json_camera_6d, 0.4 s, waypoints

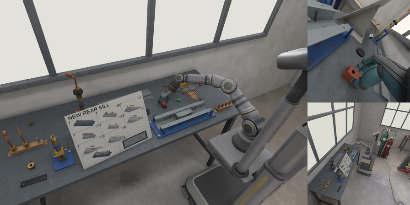R 72 4 1379, -7 73 68, -93 19 -30, 19, tips 13 24 104, 20 55 105, 5 55 105. Base. Camera 960, 7 -74 -67
{"arm": {"position": [0.072, 0.004, 1.379], "rotation": [0.354, 0.651, -0.672, -0.933, 0.195, -0.302], "gripper": 0.019, "thumb": [0.013, 0.024, 0.104], "index": [0.020, 0.055, 0.105], "middle": [0.005, 0.055, 0.105]}, "base": [0.000, 0.000, 0.000]}

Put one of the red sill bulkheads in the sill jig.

{"arm": {"position": [0.077, -0.034, 1.335], "rotation": [0.354, 0.651, -0.672, -0.933, 0.195, -0.302], "gripper": 0.004, "thumb": [0.015, 0.040, 0.099], "index": [0.019, 0.048, 0.103], "middle": [0.005, 0.049, 0.102]}, "base": [0.000, 0.000, 0.000]}
